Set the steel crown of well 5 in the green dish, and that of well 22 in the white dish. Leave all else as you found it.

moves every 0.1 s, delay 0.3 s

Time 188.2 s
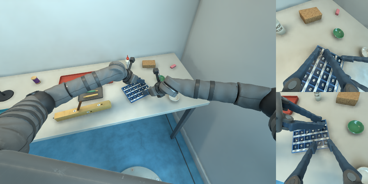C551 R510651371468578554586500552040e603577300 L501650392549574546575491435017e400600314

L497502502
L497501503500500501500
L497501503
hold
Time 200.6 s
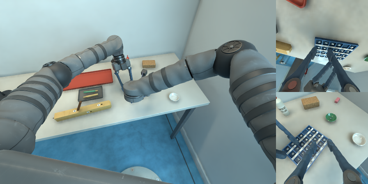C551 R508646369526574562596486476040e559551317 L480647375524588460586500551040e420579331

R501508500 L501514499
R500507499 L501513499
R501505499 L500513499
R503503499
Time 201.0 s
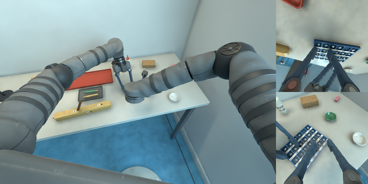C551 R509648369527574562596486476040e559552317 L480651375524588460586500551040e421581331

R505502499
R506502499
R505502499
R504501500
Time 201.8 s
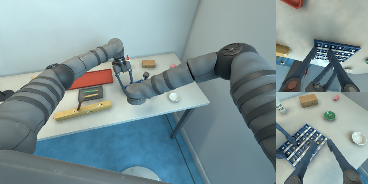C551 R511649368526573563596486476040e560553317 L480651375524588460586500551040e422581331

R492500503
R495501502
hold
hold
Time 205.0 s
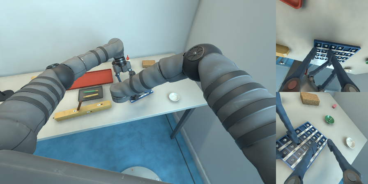C551 R508648370551565556585451479040e538552315 L480651375524588460586500551040e422581331

Re500504500 L499513498
R503498500
R503498500500500499500
R504498500
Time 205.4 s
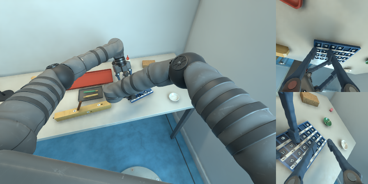C551 R507647370561558554576438481040e529557313 L481651375524588460586500551039e422581331

R503498500
R502498500500500500500
R500498501501500505500
R499498501503500511500
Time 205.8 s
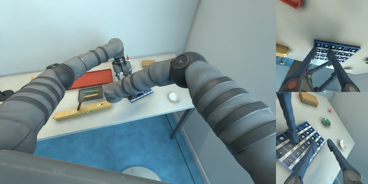C551 R508646370561558554576437481040e530557313 L480651375524588460586500551039e422581331

R497501501504500517500
R497503501505500520500
R497503501504500516500
hold
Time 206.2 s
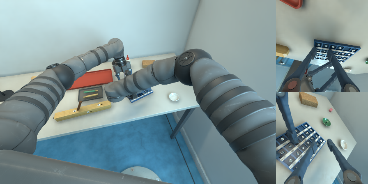C551 R508645370557561555580443480040e533555314 L480651375524588460586500551039e422581331

hold
hold
hold
R502506501502500507500
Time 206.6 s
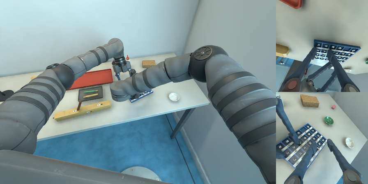C551 R507646370547567557588457478040e542554316 L480651375524588460586500551039e422581331

R503511501503500515500
R505513501505500520500e540504503
R504513501505500520500e538501502
R503511501504500516500e528500500
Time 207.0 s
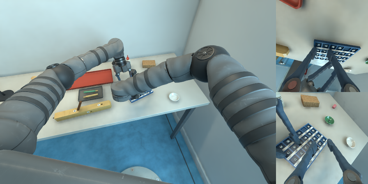C551 R507647370544568558589461477040e544554316 L481651375524588460586500551039e422581331

R503508501502500510500e519501500
R503505501
R503503502
hold
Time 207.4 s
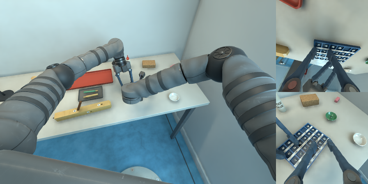C551 R509650370530573562595482476040e555555317 L480651375524588460586500551039e422581331

R503502502
R503502502
hold
hold
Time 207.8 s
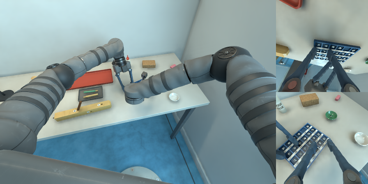C551 R509651370527573562596485476040e559555317 L481651376524588460586500551039e422581331

hold
hold
hold
hold
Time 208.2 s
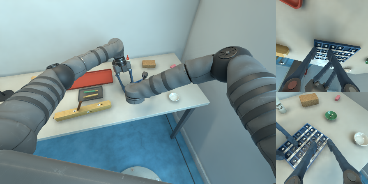C551 R510651370527573562596485476040e559555317 L481651376524588460586500551039e422581331

hold
R502501500
R503500499
R504499499499500497500
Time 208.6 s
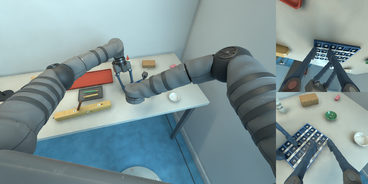C551 R510651370527573562596485476040e559555317 L481651376524588460586500551039e422581331

R504497498498500494500
R503496498498500491500
R503496497497500490500
R504497497497500490500
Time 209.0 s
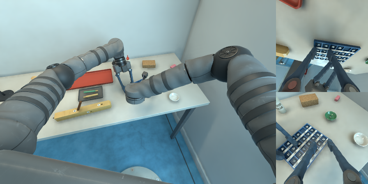C551 R510651370528573562596484476041e559555317 L481651375524588460586500551039e422581331

R504498497497500491500
R503499498497501493500
R503501498
hold
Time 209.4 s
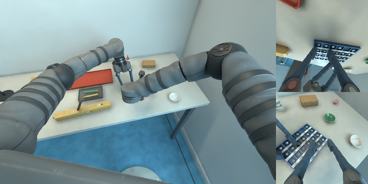C551 R510649370535571561594474477041e554553317 L481651375524588460586500551039e422581331

R503502498499500498500
hold
hold
hold
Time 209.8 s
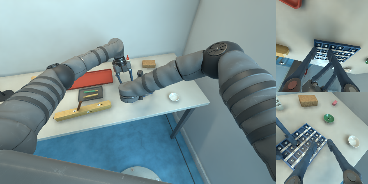C551 R510648369538571560593471476040e551552317 L481651375524588460586500551039e422581331

R502501499498500497500
R502500499498500496500
R502499499
R502498498
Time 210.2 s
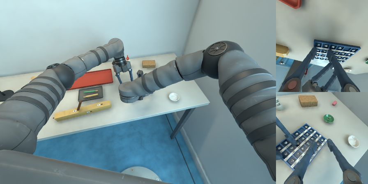C551 R510648369538570560592470476040e551551317 L481651375524588460586500551039e422581331

R502497499500500501500
R501497499501501503478
R499499501501507505500
R496501501502514505500
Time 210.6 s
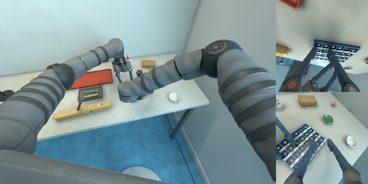C551 R511647369540570559592468477040e550551317 L481651375524588460586500551039e422581331

R494503501502519505500
R492504501502522504500
R493504500502523504500
R492505500502522504500e479517497
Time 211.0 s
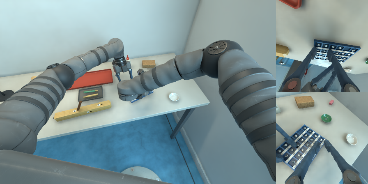C551 R510647369542571557591473468018e550551317 L481651376524588460586500551039e422581331

R495504500501515503500
R497502500501508502500
hold
hold
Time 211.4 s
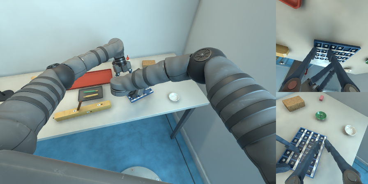C551 R508648369551572547581478445018e542555316 L481651376524588460586500551039e422581331

R500501501
hold
R501501502500497500522
R501500502500491500500
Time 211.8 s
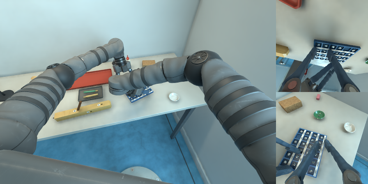C551 R508648368552573545579479442018e541557316 L481651376524588460586500551039e422581331

R501500503500485500500
R501500503500482500500
R501501503500481500500
R501502502499480500500
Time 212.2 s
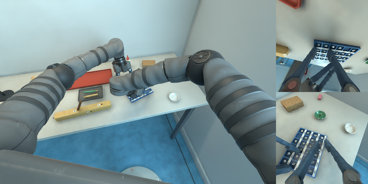C551 R508648369550572548582479446022e542557316 L481651376524588460586500551039e422581331

R501503502499482500500
R500505502500485500500
R499506501500490500500
hold
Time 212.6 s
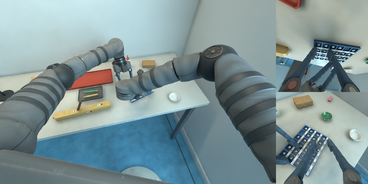C551 R508648369538572557591479465040e549554317 L481651376524588460586500551039e422581331

hold
hold
hold
R501503501500500502500
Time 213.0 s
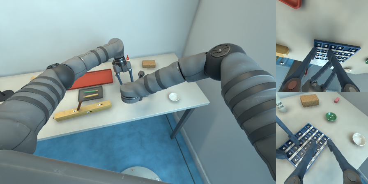C551 R508649370532572561595479475040e553553317 L481651376524588460586500551039e422581331

R501505500501500504500
R502505500501500505500
R502504499
R502503500500500502500
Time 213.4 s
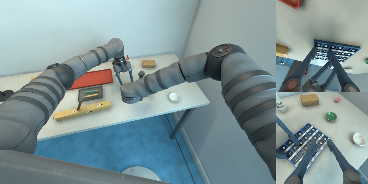C551 R508650370531573561595480476040e554553317 L481651376524588460586500551039e422581331

R502502500
hold
R503501501
hold
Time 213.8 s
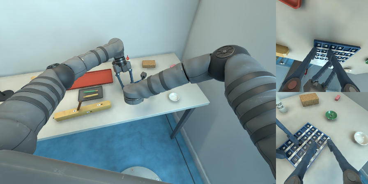C551 R509651369528573562596484476040e557554317 L481651376524588460586500551039e422581331

R504501502
R504501502
R504501502
hold
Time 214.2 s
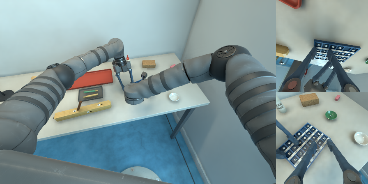C551 R509651370528573562596485475040e558554317 L481651376524588460586500551039e422581331

hold
hold
hold
R499501501
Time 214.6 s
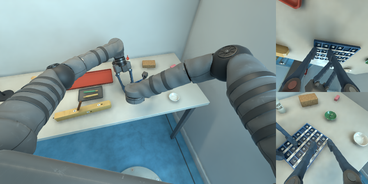C551 R510651370528573562596484475040e558554317 L481651376524588460586500551039e422581331

R497500502
R496500501
R495501500
R497501499e500504500
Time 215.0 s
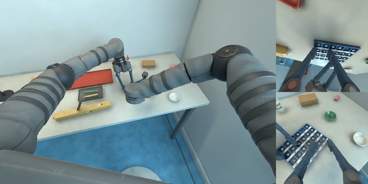C551 R510651370528573562596484475040e558554317 L481651376524588460586500551039e422581331

R498502498
hold
R500501499
R500500500
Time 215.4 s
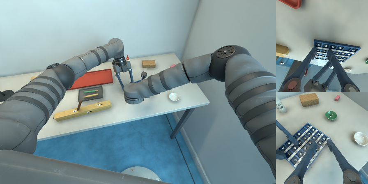C551 R509651370528573562596484476040e557554317 L481651376524588460586500551039e422581331

R499499501
R499496501
R498494500
R498493499
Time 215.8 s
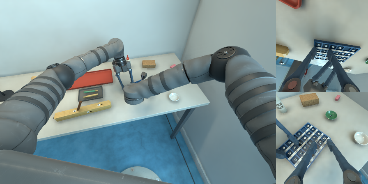C551 R509651369528573562596484476040e558555317 L481651376524588460586500551039e422581331

R498494499
R498496499
hold
hold
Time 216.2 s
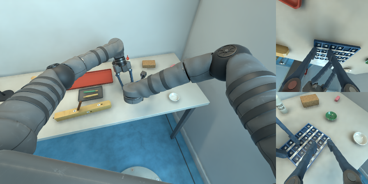C551 R508649369528573562596484476040e558554317 L481651376524588460586500551039e422581331

hold
R499501497
R498501494
R498503493
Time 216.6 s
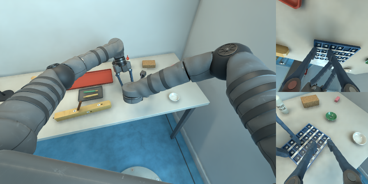C551 R508648369528573562596484476040e557553317 L481651376524588460586500551039e422581331

R499504495
R501504498
R502503501
R503502502
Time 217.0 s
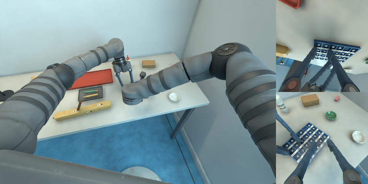C551 R507648367528573562596484476040e557553317 L481651376524588460586500551039e422581331

R504501503
R504501503
R504501503
R504500503
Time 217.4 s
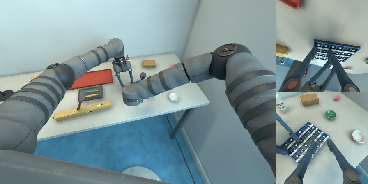C551 R508649367528573562596484476040e557553317 L481651376524588460586500551039e422581331

R503500503
R501499503
R499499503
R497499505500500499500
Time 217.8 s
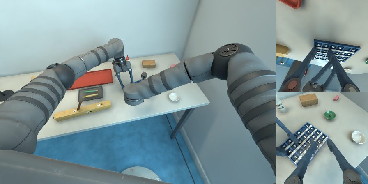C551 R509649367528573562596484475040e558553317 L481651376524588460586500551039e422581331

R495500507
R496501506
R498501504500500499500
R499501502
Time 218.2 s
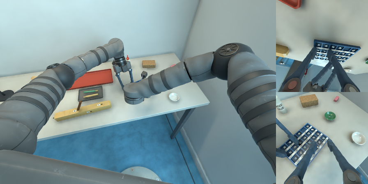C551 R509649368528573562596484476040e558553317 L481651376524588460586500551039e422581331

hold
hold
hold
R501504501
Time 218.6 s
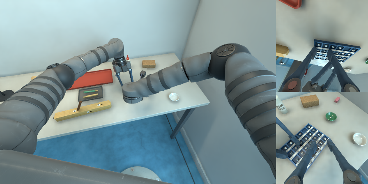C551 R508649370529573562595483476040e556553317 L481651376524588460586500551039e422581331

R502506502
R503508502500500501500
R503506502500500502500
R504504502
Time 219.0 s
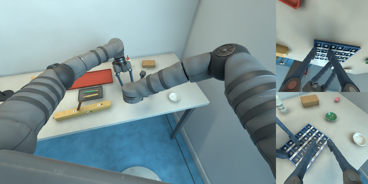C551 R508649370529573562595483476040e556553317 L481651376524588460586500551039e422581331

R505503502
R505502501
R505501500
R504499499499500497500
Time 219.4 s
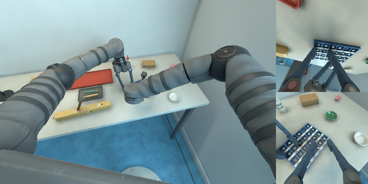C551 R509651370528573562596484476040e558555317 L481651376524588460586500551039e422581331

R504497499498500494500
R504496498498501492500
R504496497497501491500
R504497497497501490500
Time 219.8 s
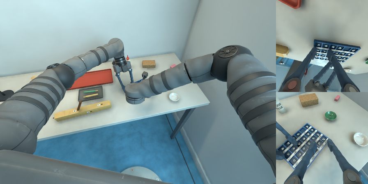C551 R510651370528573562596484476041e559554317 L481651376524588460586500551039e422581331

R503498497497500490500
R503499497
hold
hold
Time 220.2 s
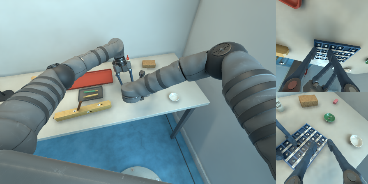C551 R510649370535572560594474476041e554552317 L481651376524588460586500551039e422581331

hold
hold
R502502498499500497500
R502501498498500497500
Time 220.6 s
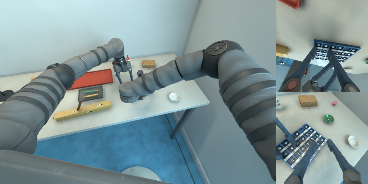C551 R510648369538571560593471476040e551551317 L481651376524588460586500551039e422581331

hold
R502500498
hold
R502501498
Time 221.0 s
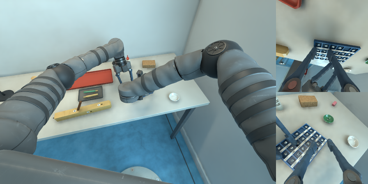C551 R511648369539570560592469476040e550551317 L481651376524588460586500551039e422581331

R502501498
hold
hold
hold
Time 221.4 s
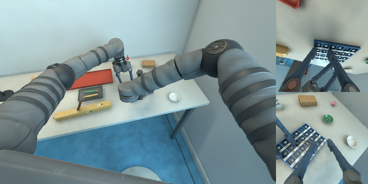C551 R511647369539570559592468477040e550550317 L481651376524588460586500551039e422581331

hold
hold
R501502499
hold
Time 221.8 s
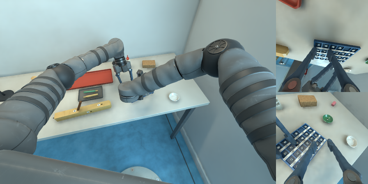C551 R511647369539570559592468477040e550550317 L481651376524588460586500551039e422581331

R501501499500500499500
R501500500
hold
hold
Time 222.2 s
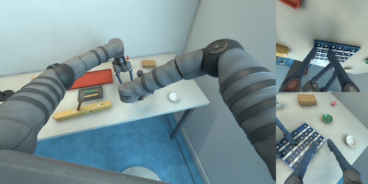C551 R511647368540571559592468477040e550550317 L481651376524588460586500551039e422581331

hold
hold
hold
hold
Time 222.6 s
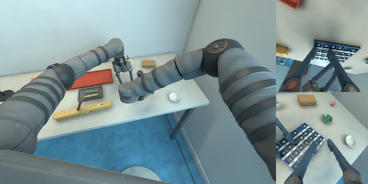C551 R512647368540570559592468477040e550550317 L481651376524588460586500551039e422581331

hold
hold
hold
hold
